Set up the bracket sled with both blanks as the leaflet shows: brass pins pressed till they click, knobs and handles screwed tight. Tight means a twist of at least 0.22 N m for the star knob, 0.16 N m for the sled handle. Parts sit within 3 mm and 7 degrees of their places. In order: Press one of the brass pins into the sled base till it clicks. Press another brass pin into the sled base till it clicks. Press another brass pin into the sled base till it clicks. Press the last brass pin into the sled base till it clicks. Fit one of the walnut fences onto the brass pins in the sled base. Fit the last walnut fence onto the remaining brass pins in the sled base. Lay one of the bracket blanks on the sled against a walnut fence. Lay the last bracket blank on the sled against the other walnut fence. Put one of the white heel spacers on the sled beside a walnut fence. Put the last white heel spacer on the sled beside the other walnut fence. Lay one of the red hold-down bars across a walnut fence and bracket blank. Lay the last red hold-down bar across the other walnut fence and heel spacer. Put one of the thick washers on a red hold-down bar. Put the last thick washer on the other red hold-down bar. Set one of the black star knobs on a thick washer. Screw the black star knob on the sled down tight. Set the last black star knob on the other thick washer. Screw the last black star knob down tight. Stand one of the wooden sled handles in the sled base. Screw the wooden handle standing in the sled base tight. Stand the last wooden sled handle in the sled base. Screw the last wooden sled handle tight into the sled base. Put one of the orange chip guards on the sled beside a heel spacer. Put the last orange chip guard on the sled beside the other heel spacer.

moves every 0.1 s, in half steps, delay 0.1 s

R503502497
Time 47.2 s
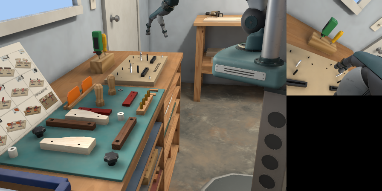C523 R516569601500600500426500568096t515488623i521606624m504606625e594463533

Rm500498500
R502500499i498500500m500481499
Ri496500500m500456485
Ri495500500m501444462
Ri496500500m502457456
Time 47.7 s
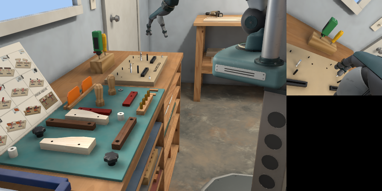C523 R516569601501600500426500568093t515488623i519606624m504586623e594463533

Rm502480467
hold
Rm501498493
Rt500501501i500498501m500500495
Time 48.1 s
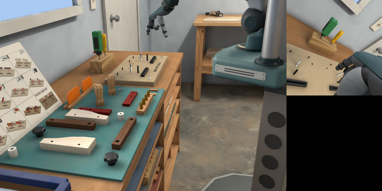C523 R516569601501600500426500568072t515488623i516605624m506544580e594463533

R493508481500496500500t500511501i500483501
R479518456500490500500t500512501i500484501
R469526434500484500500t500513501i500487500
R463532419500480500500t500509501i500489500
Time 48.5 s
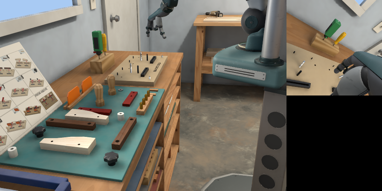C523 R514571597501600500424500565058t515494624i516591626m506544574e593463533

R463536411500478500500i500487500
R465536406500478500500t500503498i500487500
R467534403501478502500t500507499i500488500
R470536400501478502500t500510500i500488500
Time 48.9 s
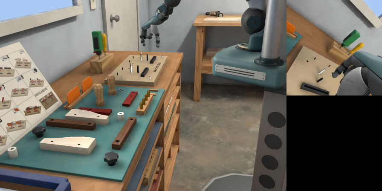C523 R506578580501600501414501552042t515504625i516577625m506544574e589464531

R475538397500478500500t500511500i500495500
R479536394498478501500t500511500i500495500
R482536393498478501500t500510500
R486536392500478500500t500511500
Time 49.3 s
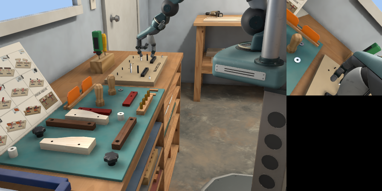C523 R501586561500600501407500537025t515516625i516568625m506544574e584465529

R492538390500478500500t500503499i500495499
R497538387500478500500t501513497i502484496m500500498
R500538388501478502500t500503499i500497499m500500501
R506538388501478502500t501513497i501491497m500500498
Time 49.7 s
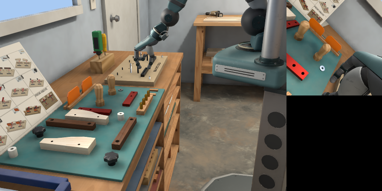C523 R499594540501600501402500520013t516525624i516562625m506544574e577467525

R510534395500480500500t499499501i498509502m500500501
R513530405500482500500t500502500i500499500m500500499
R512526418500486500500t499495502i499508502m500500501
R512522432500490500500i499505501
